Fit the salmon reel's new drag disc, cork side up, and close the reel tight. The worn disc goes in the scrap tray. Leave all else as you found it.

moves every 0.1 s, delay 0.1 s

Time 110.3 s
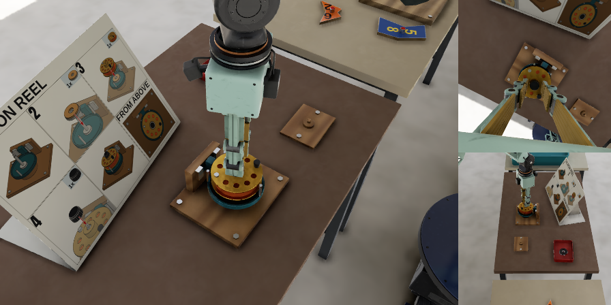C550 R504658382500600500513500599038e592497396

hold
hold
R500501500500501500462
hold
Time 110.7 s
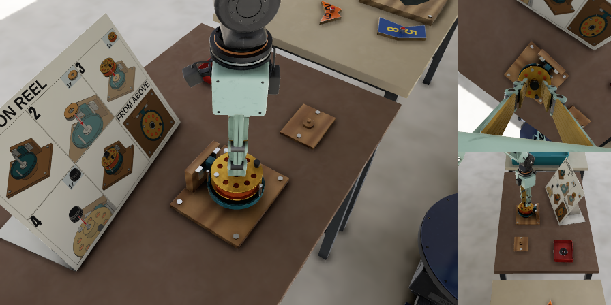C550 R504658382500600500502500600038e592497396

R500500500
hold
hold
hold
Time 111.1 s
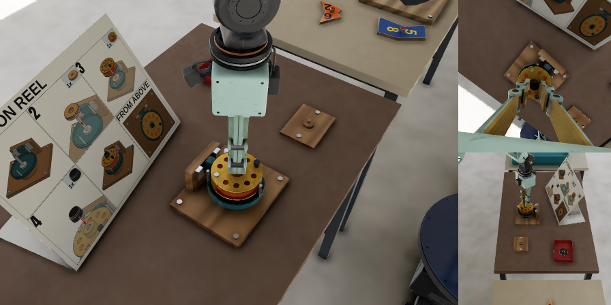C550 R504658382500600500503500600026e592497396

R500499500500501500500
R500500500500513500500
R500500500500530500500
R500500500500539500500
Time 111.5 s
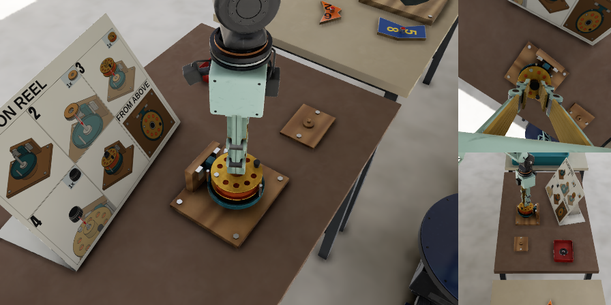C550 R504658382500600500516500599025e592497396

R500500500500541500500
R500500500500541500500
R500500500500542500500
R500500501500541500500
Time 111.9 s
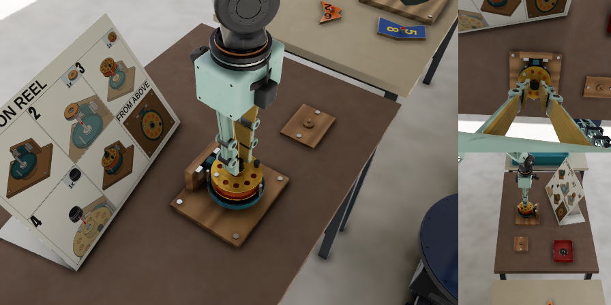C550 R504658382500600500569500572025e592497396

R500500501500541500500
R500500501500541500500
R500500500500542500500
R500500500500541500500
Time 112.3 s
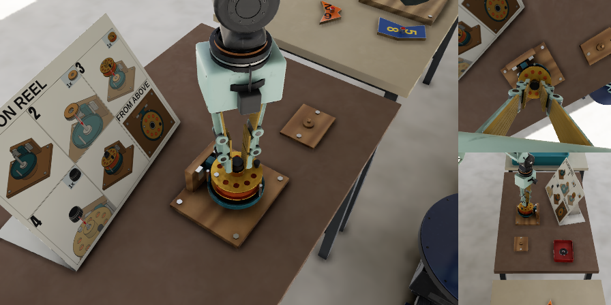C550 R504658382500600500598500520025e592497396

R500500501500541500500
R500500501500541500500
R500500501500541500500
R501500501500542500500
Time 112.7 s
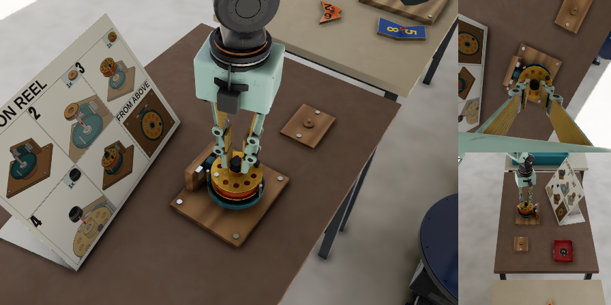C550 R503658382500600500592500461025e592497396

R501500501500542500500
R501500501500541500500
R501500500500541499500
R501500500500541499500
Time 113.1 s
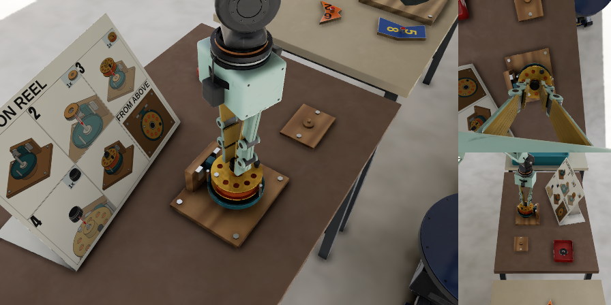C550 R503658382499600499553500415025e592497396

R501500500500542499500
R501500500500541500500
R501500500500541500500
R501500500500541500500
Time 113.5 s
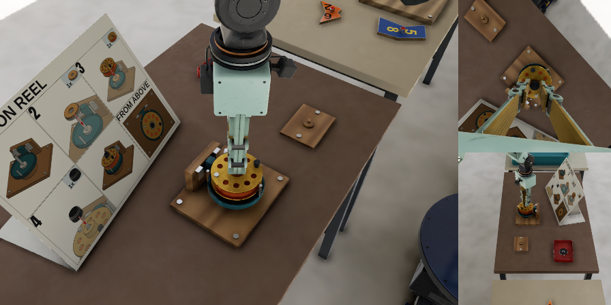C550 R503658382500600500495500400025e592497396

R501500500500541499500
R501500500500541499500
R501500500500541500500
R501500500500542500500
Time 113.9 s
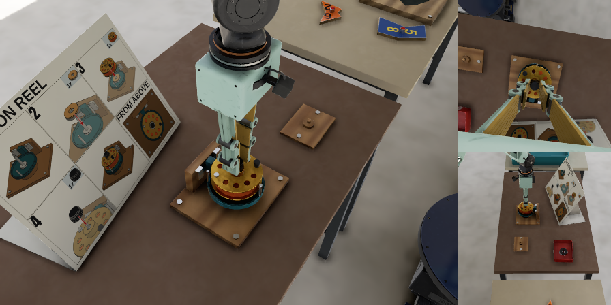C550 R503658383500600500439500421025e592497396

R501500500500542499500
R501500500499541499500
R501500500500541500500
R500500500500541500500
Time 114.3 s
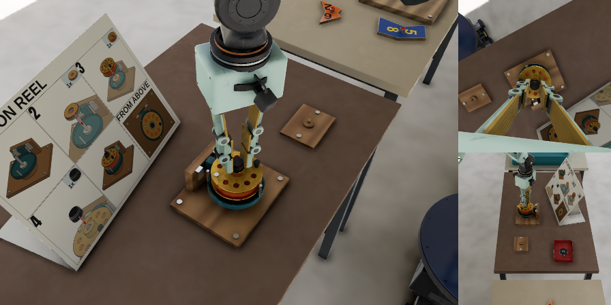C550 R503659383500600500405500470025e592497396

R500500499500541500500
R500500499499541500500
R500500499500541500500
R500500500500542500500
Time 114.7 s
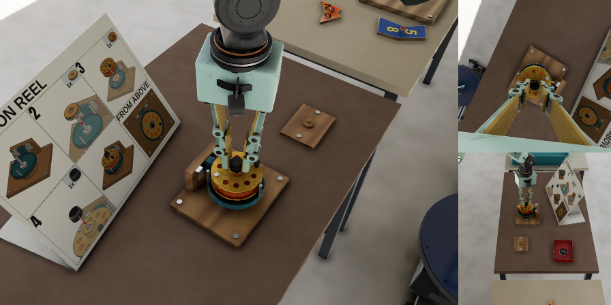C550 R504659383500600500404500530025e592497396

R500500500500541500500
R500500500499541500500
R500499500500541500500
R500499500500541500500
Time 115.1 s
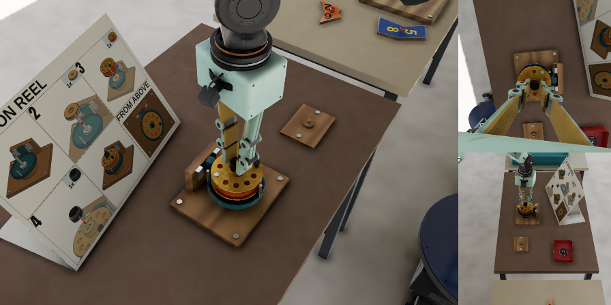C550 R504659383500600500439500579025e592497396

R500499500500529500500
R500499500499513500500
R500499500500503500500
hold
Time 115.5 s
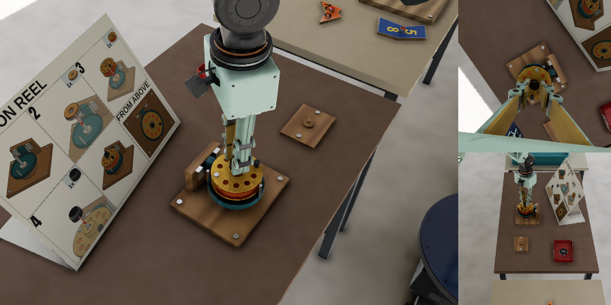C550 R504659382500600500469500595025e592497396

hold
hold
hold
R500499500500500500512
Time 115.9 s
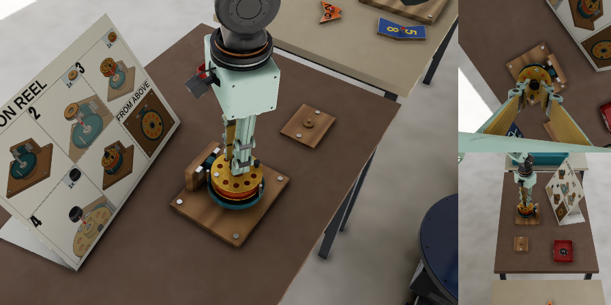C550 R504659382500600500469500595025e592497396

hold
hold
R500500500
R500501500500495500500
